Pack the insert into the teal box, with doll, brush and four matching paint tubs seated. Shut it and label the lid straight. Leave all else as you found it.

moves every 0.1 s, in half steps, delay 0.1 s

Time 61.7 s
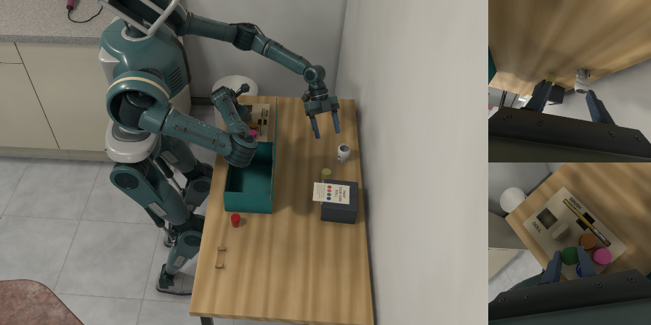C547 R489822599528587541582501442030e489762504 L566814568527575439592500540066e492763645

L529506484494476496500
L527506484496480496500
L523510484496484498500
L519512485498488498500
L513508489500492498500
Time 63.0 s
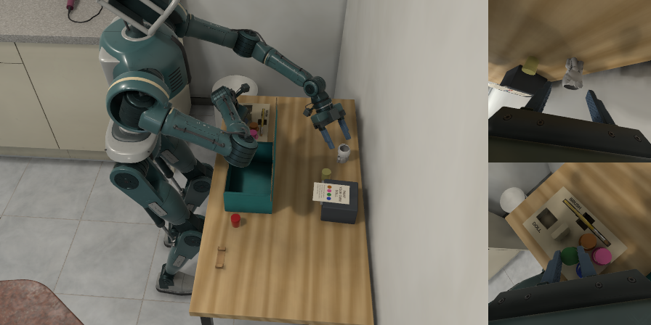C547 R489822599528587541582501442030e489762504 L575817563542571443581500558066e493763638

R500510500
R500512500
R500512498
R500512500
R500512500
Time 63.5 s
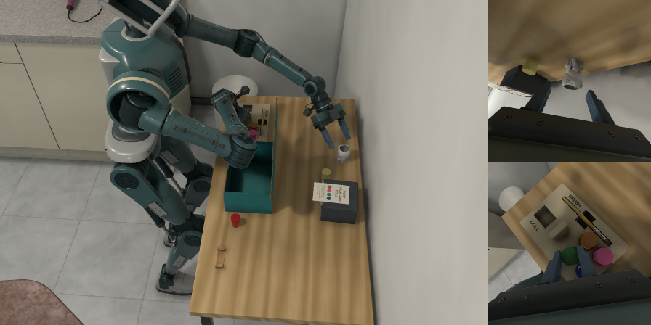C547 R489825599529587541582500442030e488764504 L575817563542571443581500558066e493763638

R500512500
R500512500
R500512500
R500512500
R500512500
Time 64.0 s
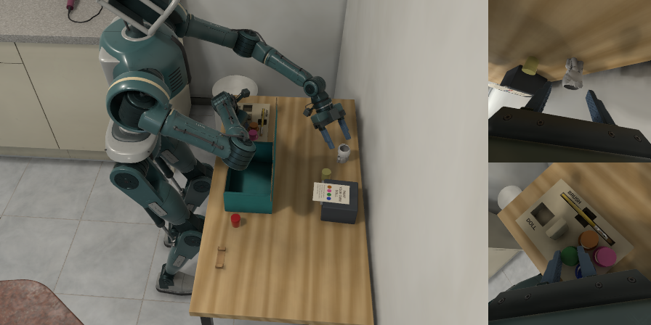C547 R489828599529587541582500442030e487766504 L575817563542571443581500558066e493763638

R500512500
R498510500
hold
R500500500
hold
hold
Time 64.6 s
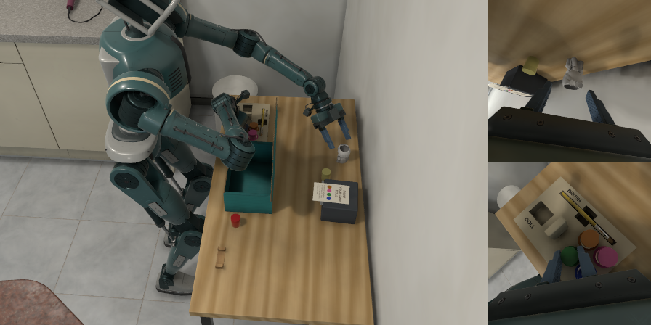C547 R489829599529586541582500443030e487766504 L575817563542571443581500558066e493763638

hold
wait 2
L508514497
L514526493500498500500
L515532487
L517524485
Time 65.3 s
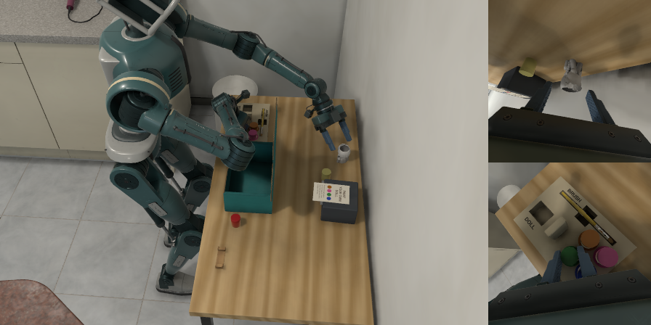C547 R489829599528587541582500442030e487766504 L576821562542571443581500559066e493765632

L515522483
L511518485
L505512492
hold
hold
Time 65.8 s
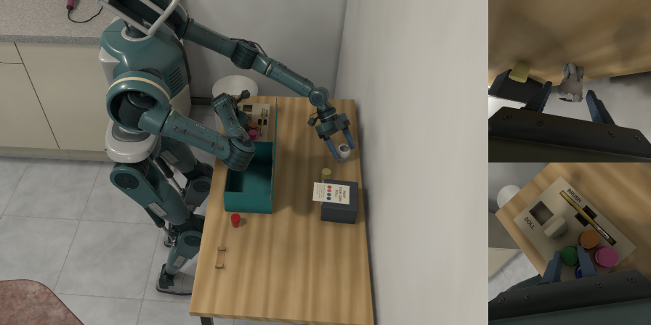C547 R489829599528587541582500442030e487766504 L579826559542571443581500559066e492765622

R500500500500500500510 L500500500500500500460
L502500500500500500460
L500500500500500500460
L500500500500500500460
L500500502500500500460
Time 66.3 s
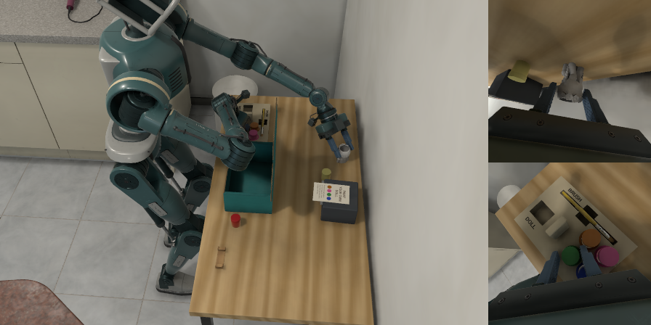C547 R489829599528587541582500442040e487766504 L579825558542571443581500559044e492765622

L500500500500500500490
R500496500 L500498500500500500490
R500476498 L494482504500506500490
R500454494498500502500 L485466509500514500500
R502442472491500509500 L471466518500526500500
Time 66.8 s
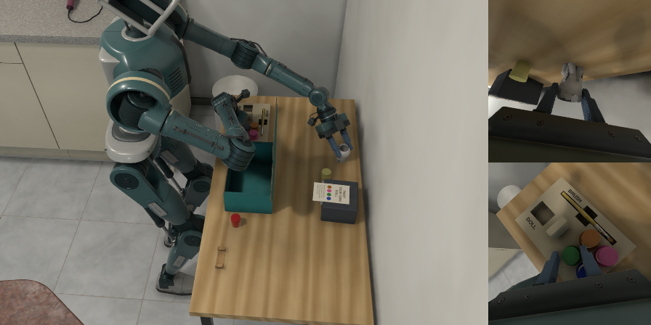C547 R489826599528587541582501442040e488764504 L578823559540571442582500557043e493764627

R504440446481498513500 L462476523500534500500
R506442423475498518500e515428463 L456484529500538500500
R508446415472498522500e511426459 L452488530500538500500
R510442413470500522500e505430464 L448490534500538500500
R510440415469500520500e502436466 L446492536500538502500
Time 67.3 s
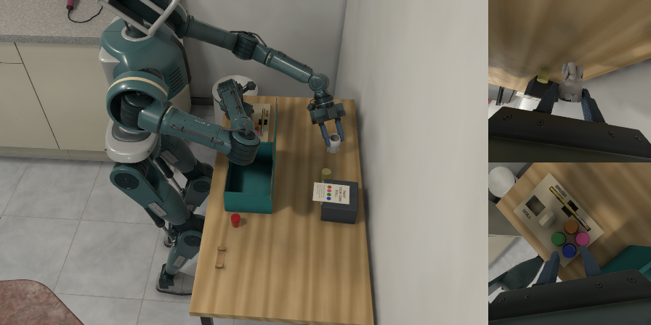C547 R490811582515596524582502443040e491747494 L568818566521571433596499530043e492766640

R508444421471500518500e498446470 L445492540500540502500
R509452429475502516500e496454476 L441494542500540500500
R506462445479502514500 L435494547500538500500
R505474460485500509500 L430496551500538502500
R502486476 L426492556498538502500e482498557
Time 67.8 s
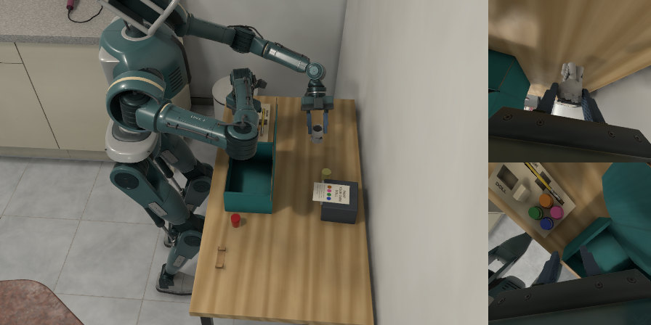C547 R492798565501600503581501442040e490736488 L552816577497571430600499495043e488767653

R501496488496500502500 L420492560500538502500
L414492564500538500500
L413494569500540500500
L415494568500538502500
L418492564500538502500
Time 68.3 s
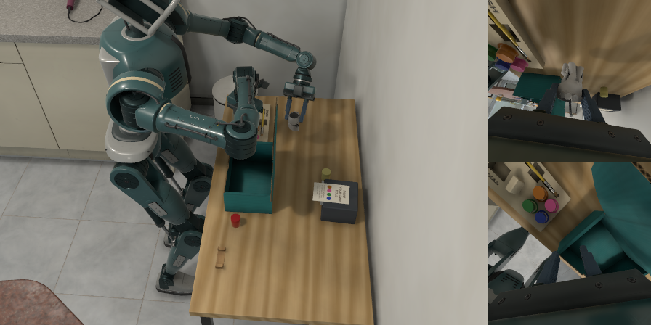C547 R492797562499600500581501442040e490735488 L531814593473571435592499461043e481767669

L426492560500538502500
L432494557500538502500
L438498553500538502500
L442500550500540500500
L447500546500538500500e493486519
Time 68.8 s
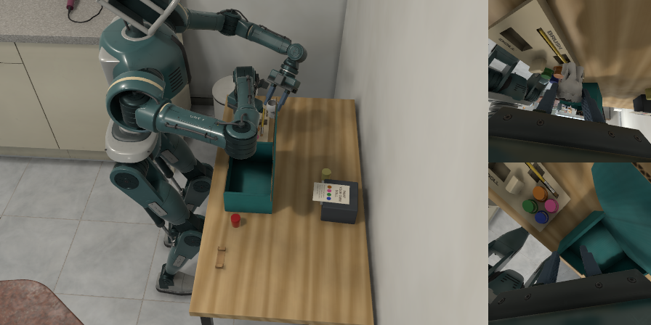C547 R492797562500600500581501442040e490735488 L512812608452571447574500433043e476765678

L449500544502538500500
R500498500 L453500542502538500500
L457504539500538500500
L462506535500534500500
L468508530500532502500
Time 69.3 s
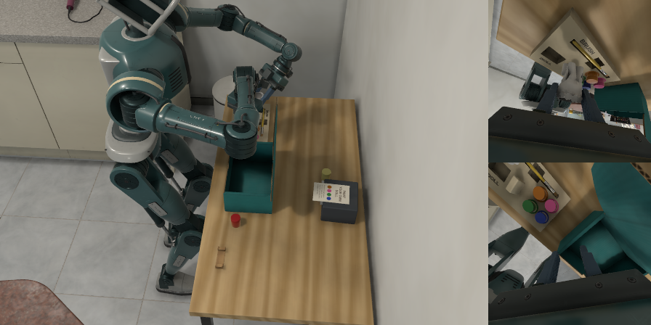C547 R492797562500600500581501442040e490735488 L500813619438571467547499412043e474763681

L474508524500526502500
L479508520500520500500
L485512517502516500500
L489516511500512500500
L492514507500508500500
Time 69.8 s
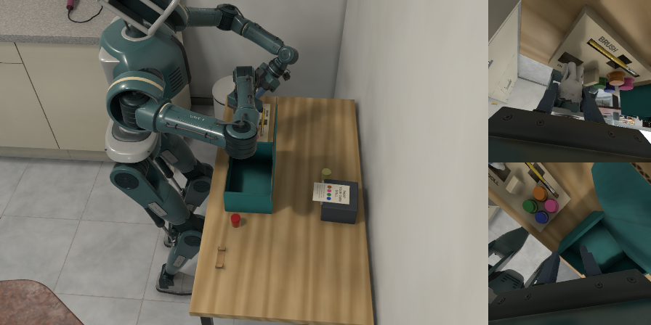C547 R492797562500600500581500442040e490735488 L494815625432571480528500404043e474763681

L496508504500504500500
hold
hold
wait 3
L498500500500498500500
L496504498500494500500
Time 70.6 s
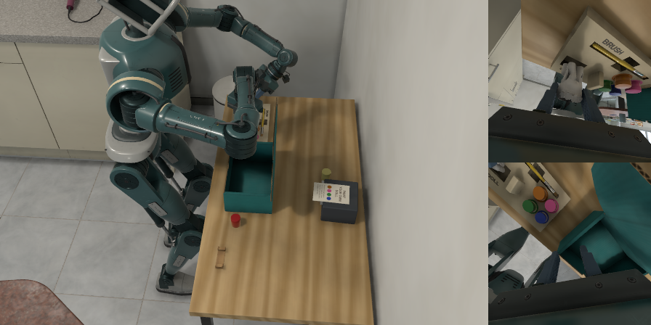C547 R492797562500600500581501442040e490735488 L493817626432571482526500403043e473764681

L494506498498492502500
L492506499498492502500
L494508498498492502500
L494510498498492502500
L496510498498494502500
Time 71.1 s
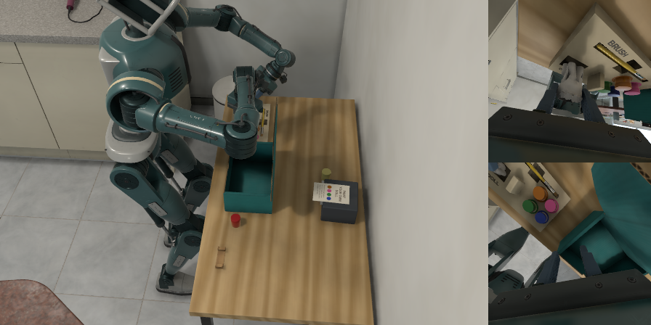C547 R492797562500600500581501442040e490735488 L491819625432569476533499405043e471765683

L498510500500496500500
L498512500
L498512500
L500500500
hold
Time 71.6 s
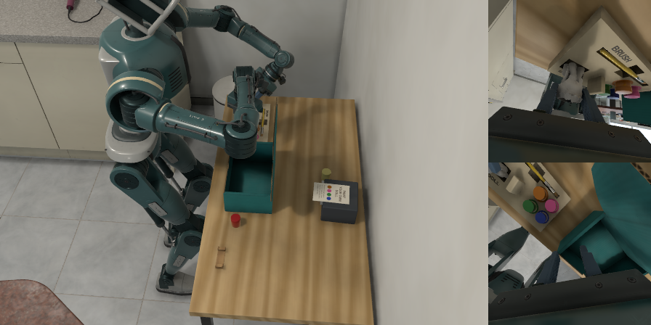C547 R492797562500600500581500442040e490735488 L491821625432569475534499406043e470765683

hold
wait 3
L500498500
L500494500
L500488500
L500488500
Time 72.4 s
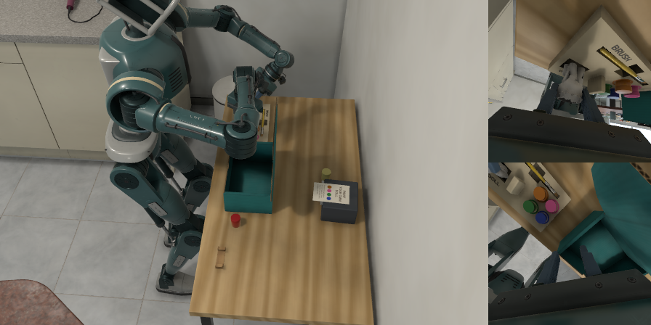C547 R492797562500600500581501442040e490735488 L491820625432569475534499406043e470765683

L500492500
hold
hold
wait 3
L500500500500502500500
L500500500502504500500
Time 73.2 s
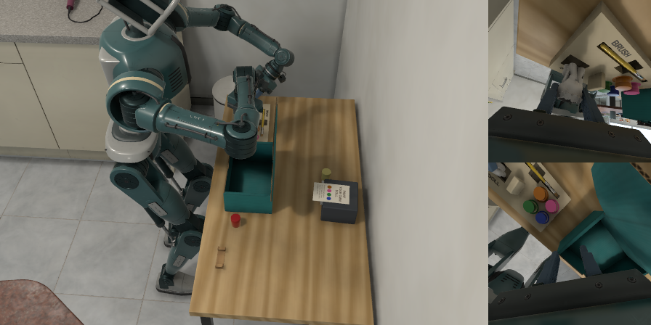C547 R492797562500600500581501442040e490735488 L491818625432569475534499406043e470765683

L500502500504508500500
L500502500504508500500
L500502500504508500500
L498500500504508500500
L498502498504508500500
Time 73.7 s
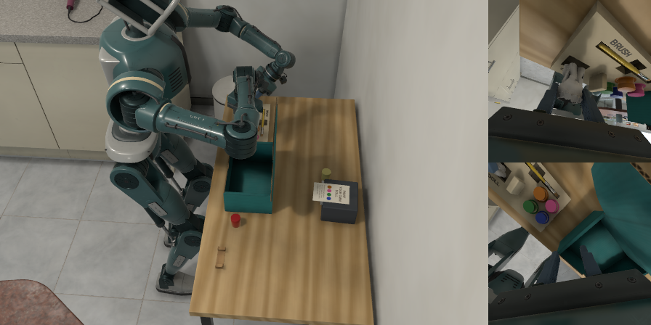C547 R492797562500600500581501442040e490735488 L491819625431570482527502404043e472765681

L500502500504508498500
L500504500504506500500
L500508500502506500500
L500510500
L500512500
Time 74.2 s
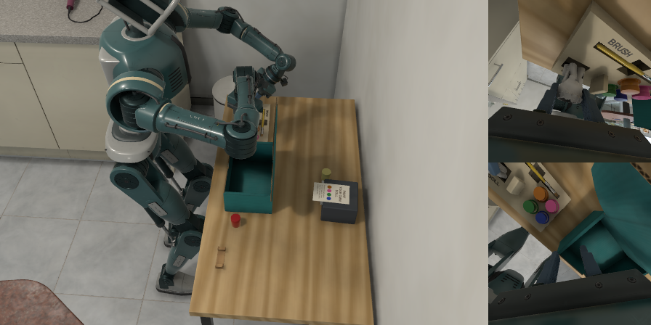C547 R492797562500600500581501442040e490735488 L491820625430571488522505403043e474765680

L500512500
L500500500
hold
hold
hold
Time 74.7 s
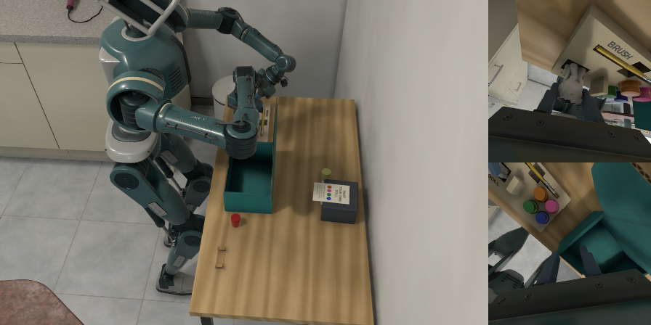C547 R492797562500600500581501442040e490735488 L491821625431571488522504403042e474765679

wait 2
L500492500
L500486500e504486504
L500488500e508482503
L500492500e508484503
hold
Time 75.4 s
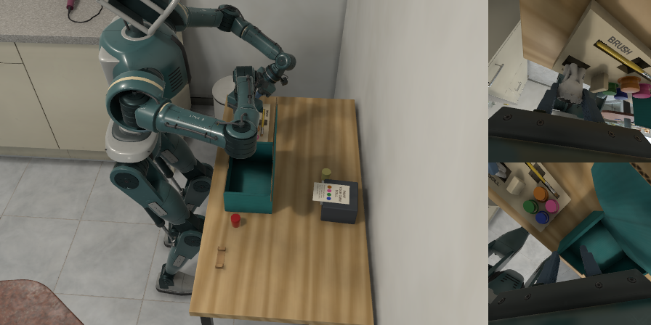C547 R492797562500600500581501442040e490735488 L491818625431571488522505403042e475763680

hold
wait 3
L500502500502500500500
L500504500506500498500
L500506500508500497500
L500508500
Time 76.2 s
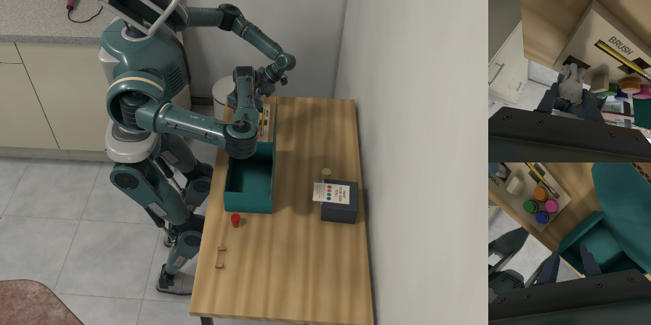C547 R492797562500600500581501442040e490735488 L491819625431572489522507403042e475762680

L500510500504500500500
L500512500
L500512500
L500514500
L500512500
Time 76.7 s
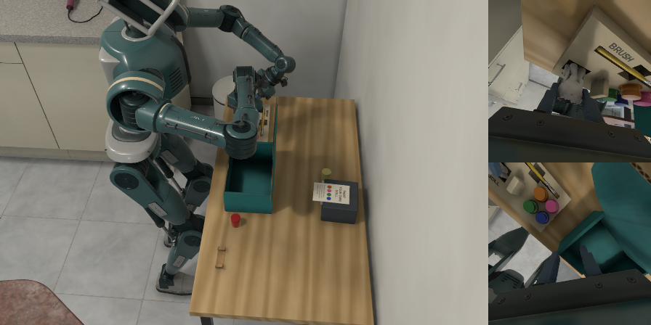C547 R492797562500600500581501442040e490735488 L491822625431572491522509403042e475764679

L500512500
L500512500
L500512500
L500510500
L500508500
